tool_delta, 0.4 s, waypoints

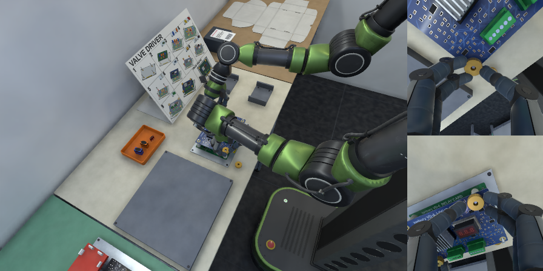R 15 710 633, 1 100 1, 73 -1 69, 24, tips 0 -21 145, 12 20 146, -12 21 147. L 48 719 450, 0 100 0, 99 0 16, 12, tips 0 15 144, 12 -19 147, -12 -10 145. Base. Camera 766, -4 81 58, 100 5 0

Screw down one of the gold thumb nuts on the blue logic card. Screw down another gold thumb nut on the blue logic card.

R501499505501500388502t500499500i500501500m500501499 L504499499501500501488t500491497i500518493m500499500 B500500500
